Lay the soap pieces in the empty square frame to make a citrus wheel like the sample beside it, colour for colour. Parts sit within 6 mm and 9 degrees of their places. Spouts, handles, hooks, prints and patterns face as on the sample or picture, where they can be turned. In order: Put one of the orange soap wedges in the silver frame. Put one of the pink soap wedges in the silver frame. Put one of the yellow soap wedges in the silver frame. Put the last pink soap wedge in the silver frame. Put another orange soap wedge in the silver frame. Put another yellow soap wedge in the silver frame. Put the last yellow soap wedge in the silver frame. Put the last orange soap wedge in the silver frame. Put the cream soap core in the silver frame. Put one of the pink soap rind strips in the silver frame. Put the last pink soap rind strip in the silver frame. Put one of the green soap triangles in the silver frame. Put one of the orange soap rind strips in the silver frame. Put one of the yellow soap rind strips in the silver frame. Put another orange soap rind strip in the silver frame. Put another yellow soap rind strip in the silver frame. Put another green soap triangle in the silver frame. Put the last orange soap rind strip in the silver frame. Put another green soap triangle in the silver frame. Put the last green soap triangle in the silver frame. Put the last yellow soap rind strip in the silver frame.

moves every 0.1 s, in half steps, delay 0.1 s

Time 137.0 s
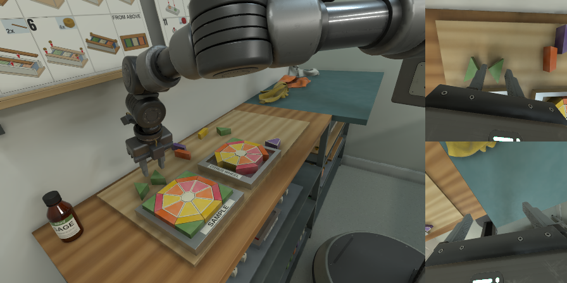C528 R625543529500600500578500562110e685462517 L450596387482596523577499564041e507508333

hold
hold
L497512499
L496522497
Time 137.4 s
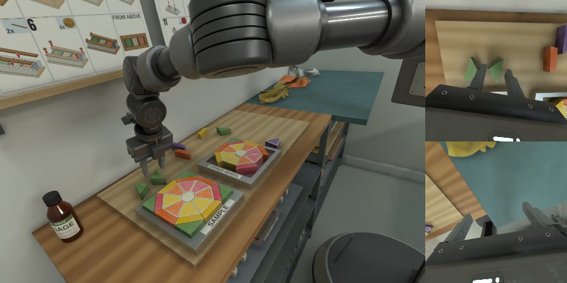C528 R625543529500600500578500562110e685462517 L450596387482596522577500564041e507508333

L497522499
L500516500
hold
L500502500
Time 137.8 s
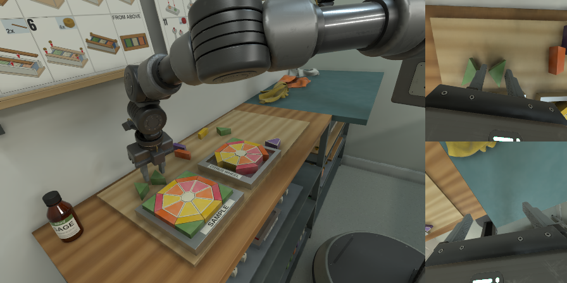C528 R625543529500600500578500562110e685462517 L449600387482596522577500564041e506510335

hold
L500500500500500500489
hold
hold
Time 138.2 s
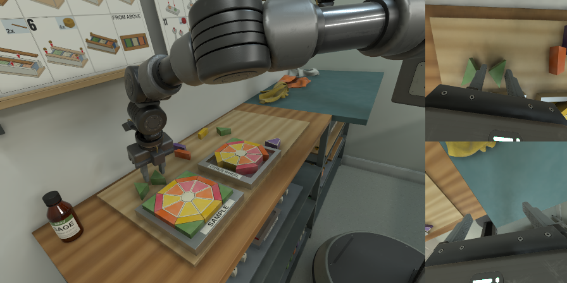C528 R625543529500600500578500562110e685462517 L449600387482596522577500564040e506510335

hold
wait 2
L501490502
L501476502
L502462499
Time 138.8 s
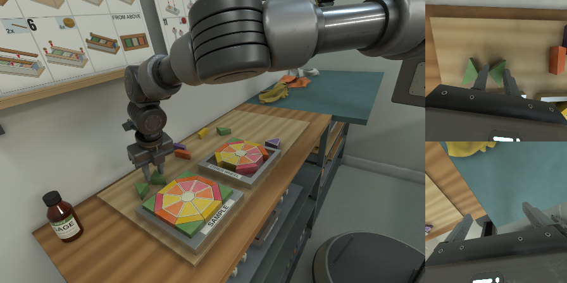C528 R625543529500600500578500562110e685462517 L449600387482596522577500564032e506510335

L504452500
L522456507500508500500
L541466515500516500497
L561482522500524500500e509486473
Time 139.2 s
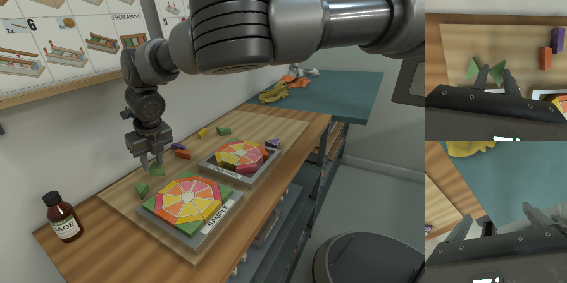C528 R625543529500600500578500562110e685462517 L451591387482596523579500562033e507507332

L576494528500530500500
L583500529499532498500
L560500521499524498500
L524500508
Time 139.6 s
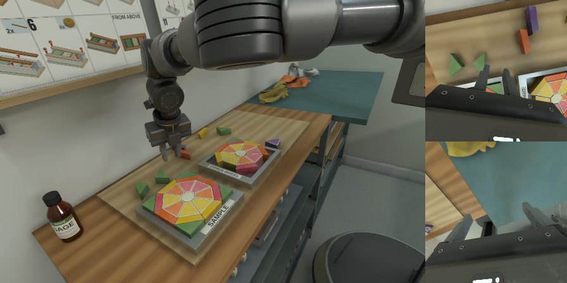C528 R625543529500600500578500562110e685462517 L466589393486596526589500545029e509505327

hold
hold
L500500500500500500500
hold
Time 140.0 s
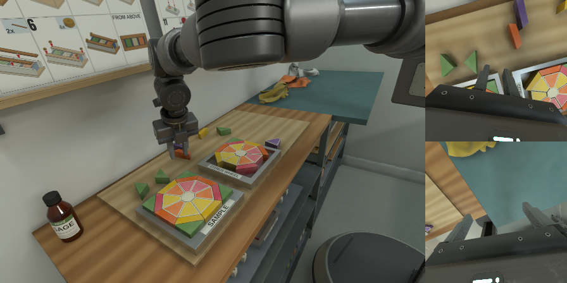C528 R625543529500600500578500562110e685462517 L468589394488596526591500541029e509505326

hold
hold
hold
L482508491496492497511
L461516482494484497500
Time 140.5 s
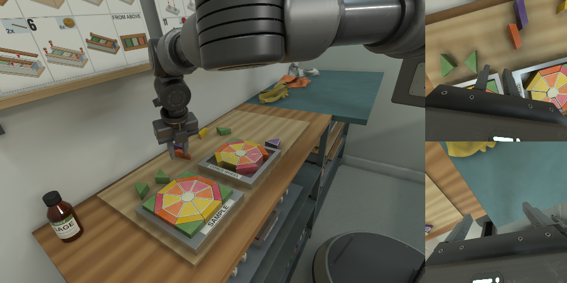C528 R625543529500600500578500562110e685462517 L469589394488596526591500541029e509505326

L441526474490478494500
L433530471487474493500
L447524476490478494500
L465514484494486497500
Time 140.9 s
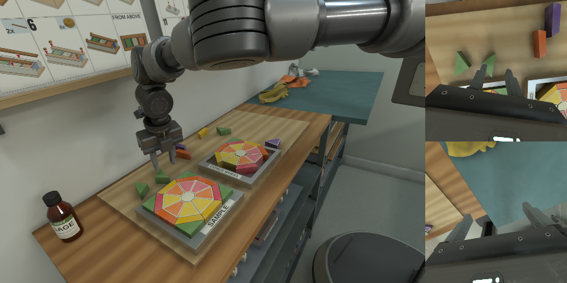C528 R625543529500600500578500562110e685462517 L458594389489598518584500554040e506506335

L484508490496494500500
L494504497498498501500
hold
hold
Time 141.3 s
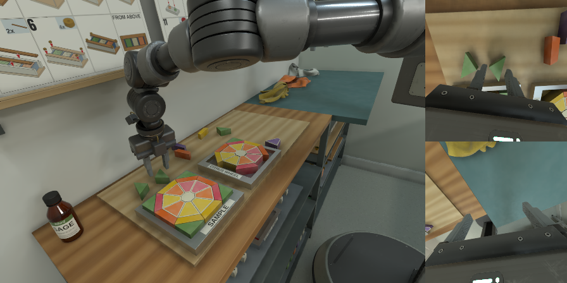C528 R625543529500600500578500562110e685462517 L453596387490598514580500559040e505507340

hold
L501512502
L500524500
L500524500
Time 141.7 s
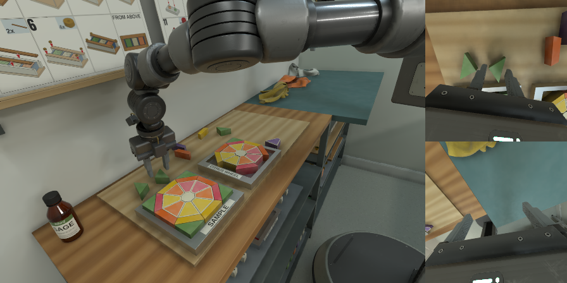C528 R625543529500600500578500562110e685462517 L453597387489598514580500559040e505507340

L500516500500502500500
L501508502
hold
hold
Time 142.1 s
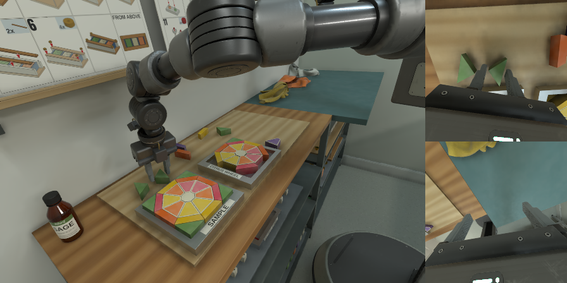C528 R625543529500600500578500562110e685462517 L453601387490598514581500559040e505509341

L500500500500500500489
hold
hold
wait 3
L500488500
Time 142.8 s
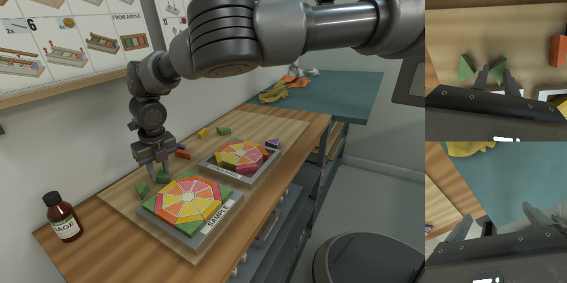C528 R625543529500600500578500562110e685462517 L453601387490598514581500559032e505509342

L500476500
L500460500
L505452502
L525456509500508500500
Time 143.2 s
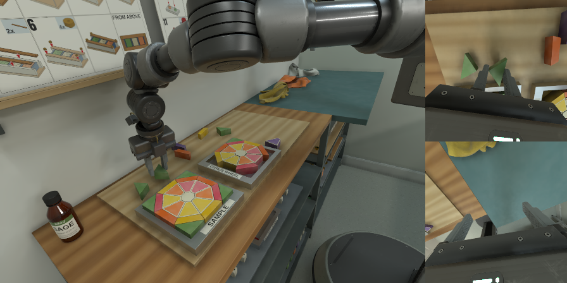C528 R625543529500600500578500562110e685462517 L453597387490598514581500559032e505507341

L547466516500518500500
L571482524499528498500e507484474
L589494533499534498500e506488477
L595500536500536500500
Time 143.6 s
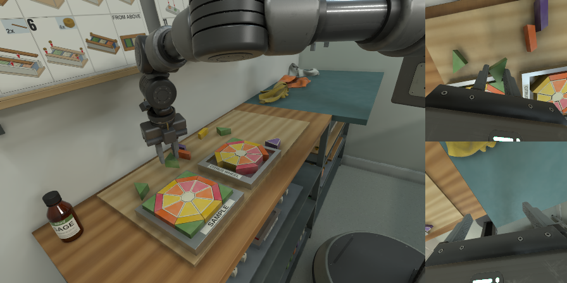C528 R625543529500600500578500562110e685462517 L464589391492598515589500546032e507504336

L595500536500538500500
L592500534500536500500
L581500530499532498500
L564506523499524498500
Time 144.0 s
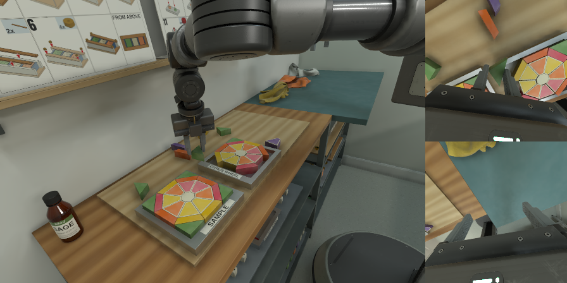C528 R625543529500600500578500562110e685462517 L483589399495598517598501521032e507503333

L542510516501516497500
L520510508502508499500
L506508503
L502506499
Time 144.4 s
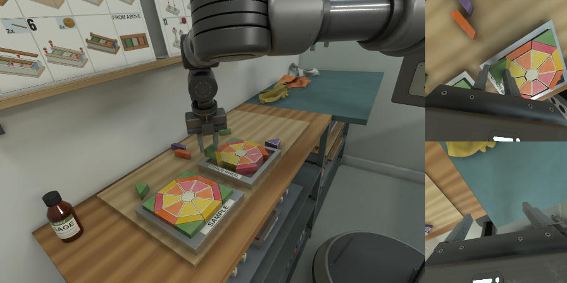C528 R625543529500600500578500562110e685462517 L491591402498598517599500511032e507504334

L500504500
hold
L500500500
hold
hold
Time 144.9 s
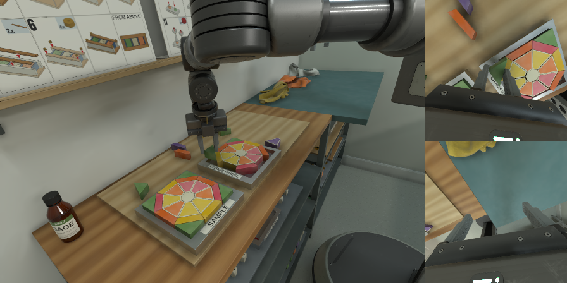C528 R625543529500600500578500562110e685462517 L491592402498598517599500511032e507504334

L500502500499500498500
L500506500499500494500
L500508500
L501510502
L501508502
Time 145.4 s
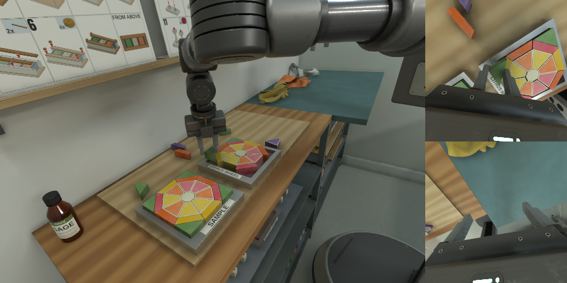C528 R625543529500600500578500562110e685462517 L491593402501599517599497511032e507504335

L500506500
L502506499
L503506501
L503506501
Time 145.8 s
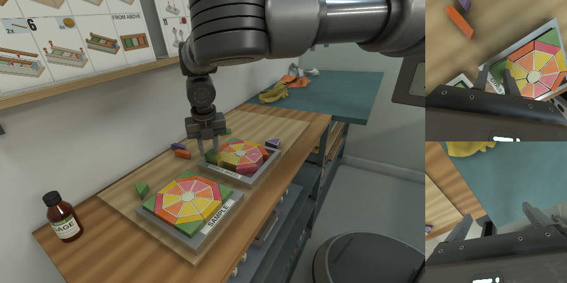C528 R625543529500600500578500562110e685462517 L491595402501599517599497511032e507505335

L502508499
L502508499
L500506500
hold
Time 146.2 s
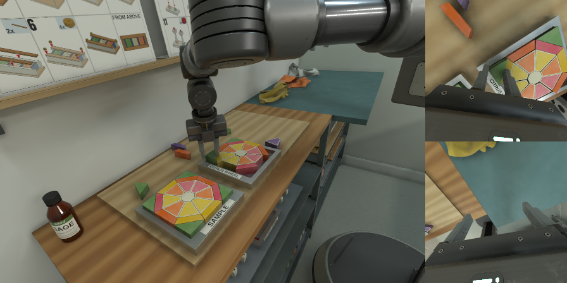C528 R625543529500600500578500562110e685462517 L491597402501599517599497511032e506506335

L500502500
hold
hold
hold
